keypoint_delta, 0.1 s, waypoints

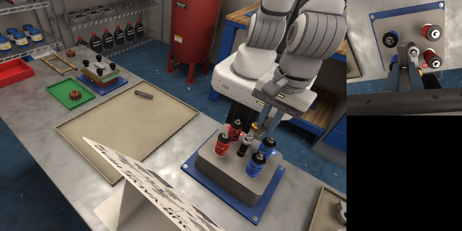R 251 351 355, -1 100 0, -72 -1 70, 15. Base. Camera 570, 4 68 73, 100 -6 0

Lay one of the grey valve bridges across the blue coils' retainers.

R514515480492500511512500489 B500500501
